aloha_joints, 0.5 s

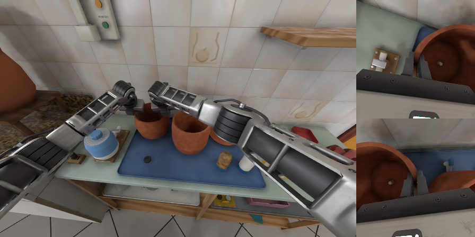R joints 73 -10 -76 41 -139 75 50, 624 37 932, 45 -10 -89, 3 -99 13, 9. L joints 56 25 -50 74 -146 84 32, 622 207 932, 43 10 -90, -1 -99 -12, 10. Torso joints 466. Base. Camera 126 -2 1345, 74 -3 -68, -4 -100 0
[0.974, 0.428, -0.868, 1.292, -2.556, 1.461, 0.552, 0.09, 1.267, -0.179, -1.334, 0.718, -2.423, 1.314, 0.872, 0.08, 0.466, 0.000, 0.000, 0.000]

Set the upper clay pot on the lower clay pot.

[1.161, 0.476, -0.856, 1.445, -2.426, 1.710, 0.601, 0.00, 1.432, -0.097, -1.254, 0.958, -2.341, 1.575, 0.917, 0.00, 0.468, 0.000, 0.000, 0.000]
